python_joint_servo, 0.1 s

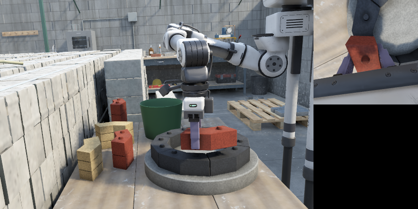R joints -8 108 -95 103 -73 81 110, 496 431 129, -1 0 -100, -4 -100 0, 50. Torso joints 606. Base. Camera 455 1151 389, 19 -96 -22, -98 -18 -5
arm.servo_j([-0.133, 1.891, -1.659, 1.789, -1.269, 1.418, 1.925])
arm.gripper.move(0.050)
torso.move(0.606)
base.move(0.000, 0.000, 0.000)

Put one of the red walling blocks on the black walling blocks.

arm.servo_j([-0.132, 1.887, -1.660, 1.784, -1.268, 1.417, 1.918])
arm.gripper.move(0.037)
